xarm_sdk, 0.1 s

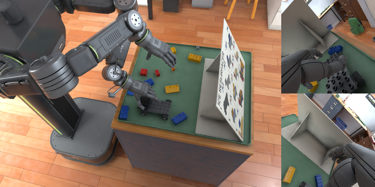R 563 38 273, 0 0 -100, 100 0 0, 81, tips 13 -10 103, 18 89 104, 3 90 105, -11 90 102, -24 88 86. L 504 -36 68, 19 0 -98, -98 1 -19, 35, tips 60 -46 86, 17 -107 92, 2 -80 107, -11 -57 98, -21 -40 77. Base. Camera 691 -512 958, -21 48 -85, 97 24 -10
right.set_servo_cartesian([563.2, 37.7, 272.8, -179.9, 0.1, 90.0])
right.set_gripper_position(850)
right.move_thumb(12.5, -10.3, 103.3)
right.move_index(17.8, 89.0, 104.3)
right.move_middle(3.3, 89.6, 105.3)
right.move_ring(-10.6, 89.9, 102.2)
right.move_little(-23.7, 87.8, 85.8)
left.set_servo_cartesian([503.7, -35.8, 68.5, -169.0, 0.1, -90.8])
left.set_gripper_position(366)
left.move_thumb(59.7, -46.5, 85.6)
left.move_index(16.9, -107.3, 91.7)
left.move_middle(2.0, -80.2, 106.8)
left.move_ring(-11.5, -56.8, 97.5)
left.move_little(-21.2, -40.3, 77.3)
base.move(0.0, 0.0, 0.0)

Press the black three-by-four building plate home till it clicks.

right.set_servo_cartesian([563.3, 37.6, 272.7, -179.9, 0.2, 90.0])
left.set_gripper_position(256)
left.move_thumb(47.7, -87.5, 61.6)
left.move_index(21.0, -117.8, 83.9)
left.move_middle(3.3, -128.6, 86.5)
left.move_ring(-14.5, -119.9, 83.5)
left.move_little(-34.2, -99.3, 75.3)
base.move(0.1, 0.0, 0.0)
